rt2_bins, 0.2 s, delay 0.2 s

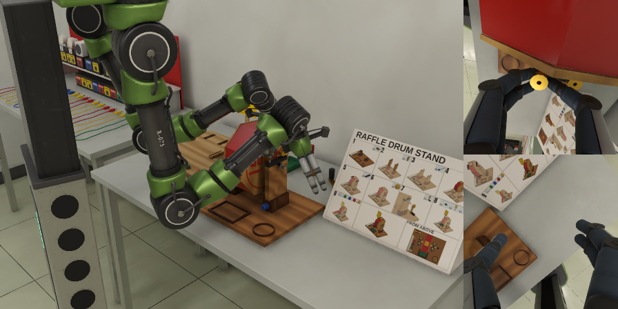R 516 -218 243, 34 -13 -93, -34 -94 1, 101, tips 0 -60 145, 12 58 147, -12 58 147. L 515 10 227, 0 0 -100, 91 42 0, 15, tips 0 16 145, 12 -16 146, -12 -15 146. Base. Camera -217 -1250 905, 39 82 -43, 90 -44 -3

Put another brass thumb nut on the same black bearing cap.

0 128 128 128 128 128 128 49 128 128 128 128 128 128 128 128 128 128 128 124 128 128 128 255 128 128 128 128 128 128 128 128 128 128 128 128
